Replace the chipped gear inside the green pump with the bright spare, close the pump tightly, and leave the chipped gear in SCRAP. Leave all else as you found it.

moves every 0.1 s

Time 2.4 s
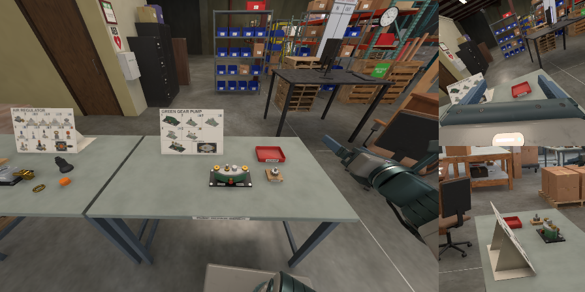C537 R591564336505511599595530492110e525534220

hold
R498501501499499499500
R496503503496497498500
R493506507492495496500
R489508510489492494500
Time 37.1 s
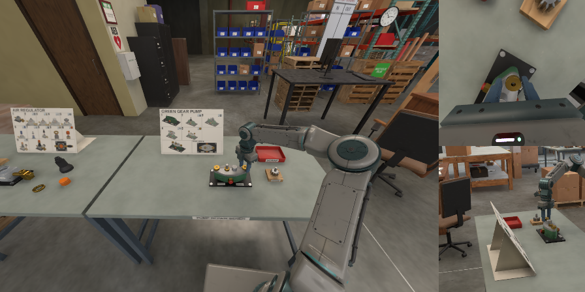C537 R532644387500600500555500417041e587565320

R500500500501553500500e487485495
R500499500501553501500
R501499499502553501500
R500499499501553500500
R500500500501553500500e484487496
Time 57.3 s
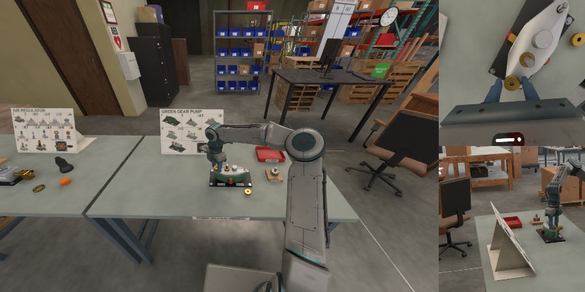C537 R495645387500600500558500418041e563567333

R500500500501553501500
R501499499501553501500e490487492
R501499500501553501500
R500500500501553501500
R500499499501553500500e487487493
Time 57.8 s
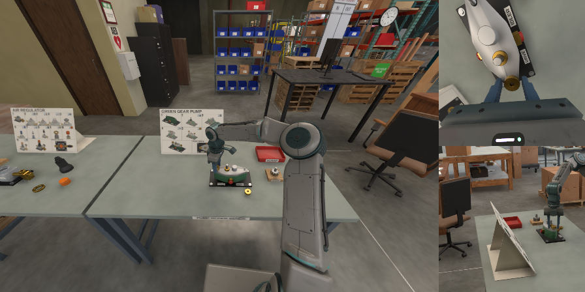C537 R495645387500600500457500410041e557559329

R500499499501553500500
R501500500501553501500
R500500500501553501500
R500499500501553501500e487491492
R500499500501553501500
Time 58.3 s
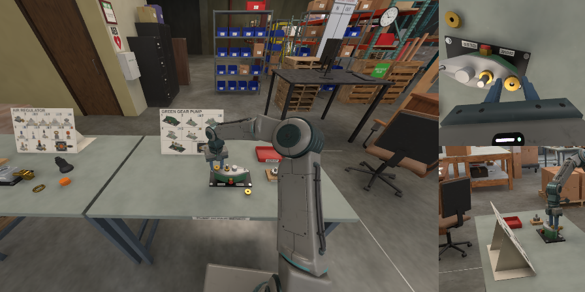C537 R495645387500600500401500484041e550553325

R501500500501553501500
R500499500501553500500
R500499500501553500500e487493493
R500499500501549500483
R501500499501533500500
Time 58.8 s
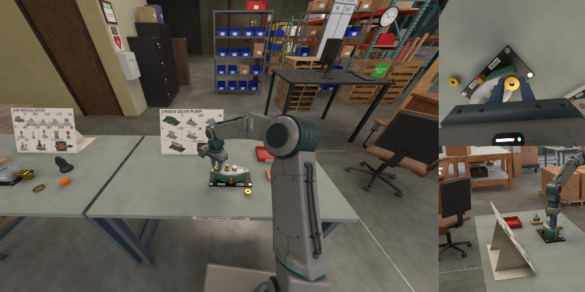C537 R495645387500600500427500568030e542550321

R501500499501510500500
R501500499500482500500
R501500499499459500492
R501500499498448499500e516508508
R501500499498445499500
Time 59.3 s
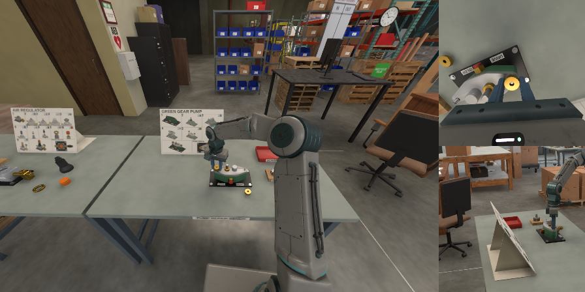C537 R495645387499600501403499523030e545550322

R501500499498445498500
R501500499499446498500e515510509
R501501499499446498500
R501501499498446498500
R501501499498446498500
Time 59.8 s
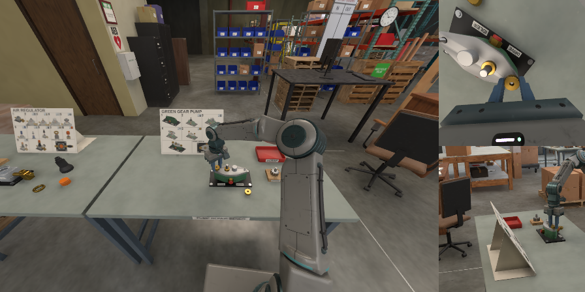C537 R495645387499600500426499433030e553555326

R500501499499446498500e514514510
R500501500499446498500
R500501500499446499500
R500501500499446499500
R500501500499446499500e513516510
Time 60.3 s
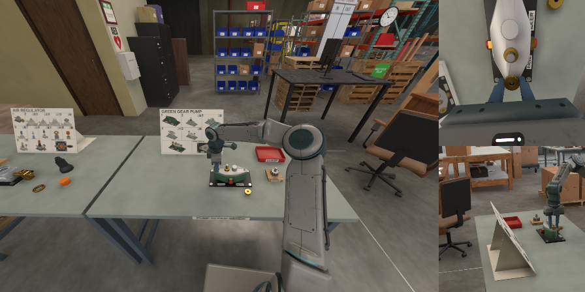C537 R495644387500600501514501401030e560562330

R500501500498446499500
R500501500498446499500
R500501500498446499500e510518509
R500501500498446499500
R499501500498446499500
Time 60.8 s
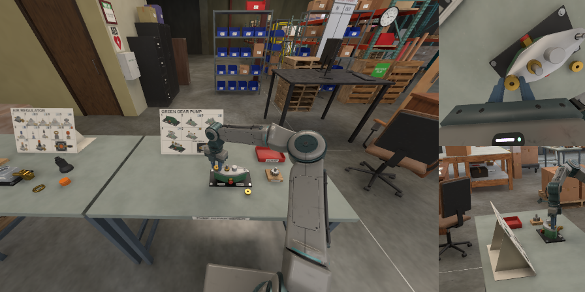C537 R495644387499600500590501456030e566570335

R499501500499446499500e507517509
R499502500499446498500
R499502500499450498500e505517508
R499502500499468499500
R499501500499487499500
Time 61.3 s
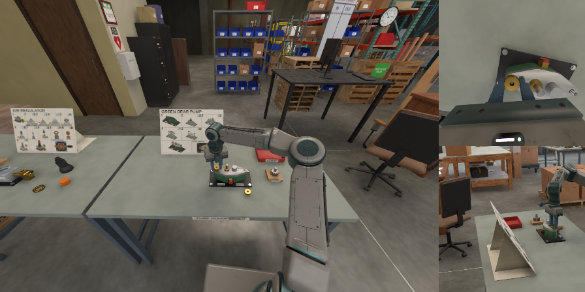C537 R495644387499600500596500529030e569578338

hold
hold
R500500500500500500500
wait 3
R499501500500501500511
R499501500500506500500
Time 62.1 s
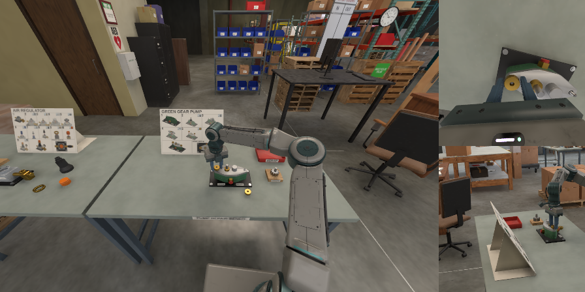C537 R495645387500600500595500530041e569578338

R499501500500523500500
R500500500501541500500
R500500500501551501500e493486494
R500500500501553501500
R501500500501553501500e493486494
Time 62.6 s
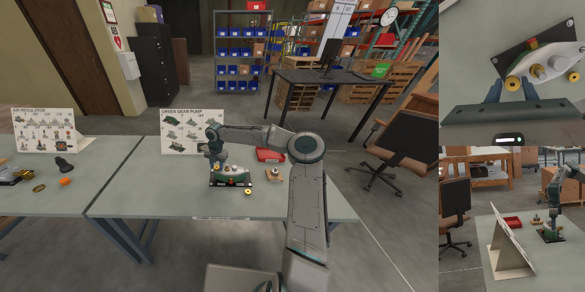C537 R495645387500600500589500454041e566572335

R500499500501553500500
R501499499501553501500
R500499500502553501500e491486492
R500500499501553501500
R500500500501553501500
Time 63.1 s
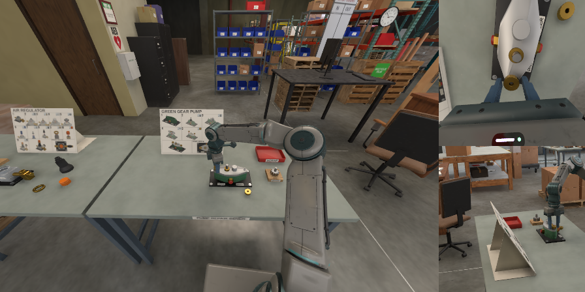C537 R495645386500600500523500403041e561564332

R501499501501553500500
R501499500501553500500e488487493
R500500500501553501500
R500500499501553501500
R500499499501553501500
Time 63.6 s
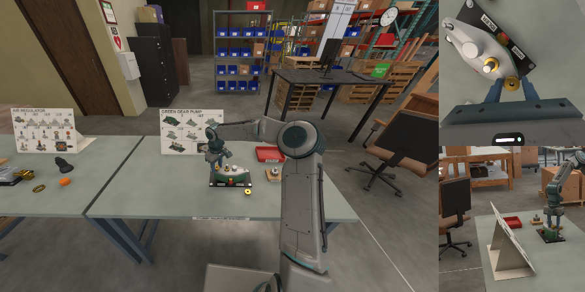C537 R495645387500600500426500433041e554557327

R500499500501553501500e487490492
R501500500501553501500
R501500500501553500500
R500499499501553500500e486491493
R500499500501553501500
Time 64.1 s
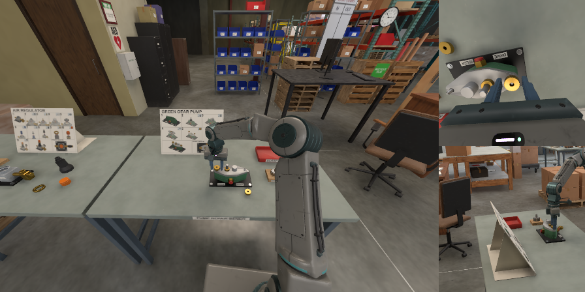C537 R495645387500600500403500523041e547552323

R501500500501553501500
R500499500501550500483
R500499500501532500500
R502499499501510500500
R501499499500482500500e508503503
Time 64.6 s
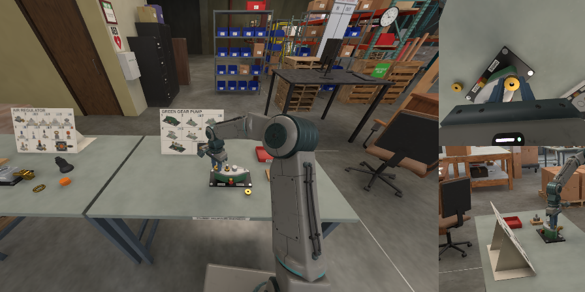C537 R495645387500600500428500570030e542549320

R501500499499459499492
R501500499499448499500
R501500500498446499500
R501500500498446498500e515511510
R501500500499446498500
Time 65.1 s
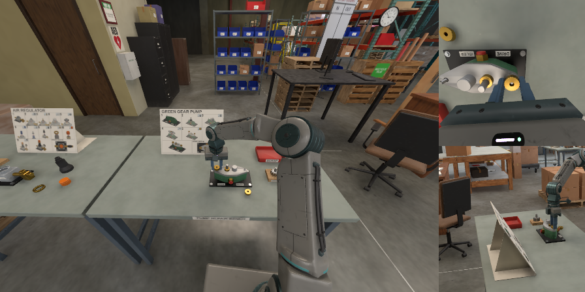C537 R495645387499600500401499484030e549552324

R501500500499446498500
R500500500499446498500e513512509
R500501500499447498500
R500501500499447499500
R500501500499446499500e513513509
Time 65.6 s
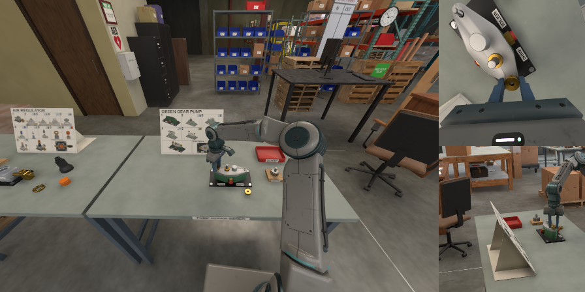C537 R495644387500600500457500410030e556558328

R500501500499446499500
R500501500499447499500e513515510
R499501500499447499500
R499501500498446499500
R499501500498446499500e510517509
